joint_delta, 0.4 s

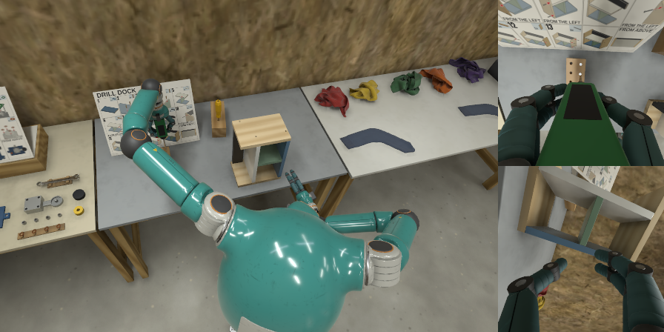R joints 59 40 -98 122 127 68 -95, 402 39 141, 79 62 3, -26 30 92, 40, tips 0 -29 145, 12 28 146, -12 28 147. L joints 82 92 -88 63 -71 81 -71, 426 622 192, 1 -1 -100, 53 -85 1, 35, tips 0 26 145, 12 -26 146, -12 -26 146. Torso joints 489. Base. Camera -379 83 1235, 58 10 -81, 27 -96 7

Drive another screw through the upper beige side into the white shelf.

R442363554486544586533499t500501500i500500500m500501500 L501500500501500501501485t500456474i500538482m500536484 B500500500
